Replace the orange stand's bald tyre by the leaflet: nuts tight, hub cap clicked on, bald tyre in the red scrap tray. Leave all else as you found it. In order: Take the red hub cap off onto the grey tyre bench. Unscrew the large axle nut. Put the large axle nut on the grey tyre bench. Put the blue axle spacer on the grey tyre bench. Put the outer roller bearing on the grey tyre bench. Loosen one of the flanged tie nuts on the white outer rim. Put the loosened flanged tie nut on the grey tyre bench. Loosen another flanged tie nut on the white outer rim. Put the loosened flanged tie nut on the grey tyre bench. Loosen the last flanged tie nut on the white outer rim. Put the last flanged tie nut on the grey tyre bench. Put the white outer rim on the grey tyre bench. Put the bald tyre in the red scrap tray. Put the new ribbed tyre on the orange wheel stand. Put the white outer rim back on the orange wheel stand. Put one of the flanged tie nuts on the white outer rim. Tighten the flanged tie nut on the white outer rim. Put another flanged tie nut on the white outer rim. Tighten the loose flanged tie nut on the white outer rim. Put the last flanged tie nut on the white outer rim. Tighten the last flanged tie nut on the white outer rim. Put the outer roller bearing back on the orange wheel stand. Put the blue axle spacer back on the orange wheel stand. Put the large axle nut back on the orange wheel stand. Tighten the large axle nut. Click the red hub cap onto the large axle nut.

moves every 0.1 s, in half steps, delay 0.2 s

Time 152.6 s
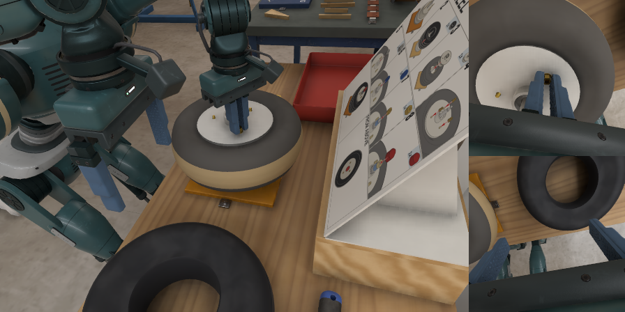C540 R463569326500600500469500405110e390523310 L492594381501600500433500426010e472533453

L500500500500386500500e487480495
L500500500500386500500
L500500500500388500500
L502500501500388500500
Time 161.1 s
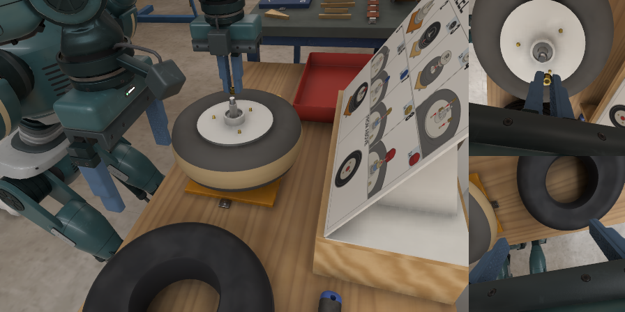C540 R463569326500600500469500405110e390523310 L491575393501600499594499465010e464514463

L488534612500522500500
L488534612500522500500
L488534612502522501500
L488534609502522501500
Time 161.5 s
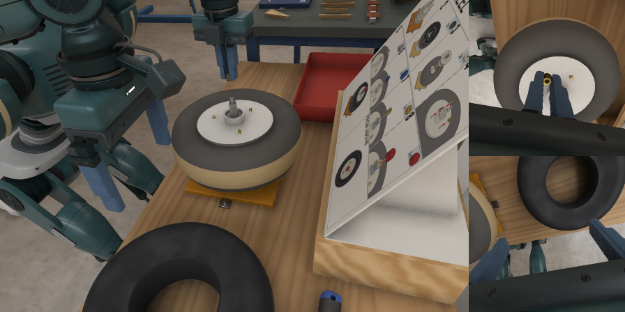C540 R463569326500600500469500405110e390523310 L488582416501600499587498450010e465512486

L488534609502522501500
L487534611502522501500e493542612
L488534609502522501500e496564615
L490542608502522501500e490574612
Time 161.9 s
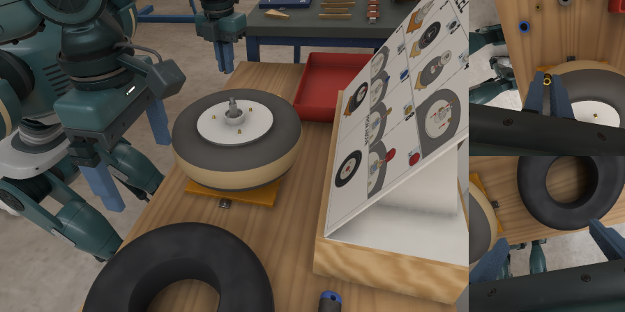C540 R463569326500600500469500405110e390523310 L486588436501600500579499439010e464514503

L491552599500522500500e483578600
L492574579500522500500e487580577
L495592556502522501500e498582551
L497602530502522501500e509570525
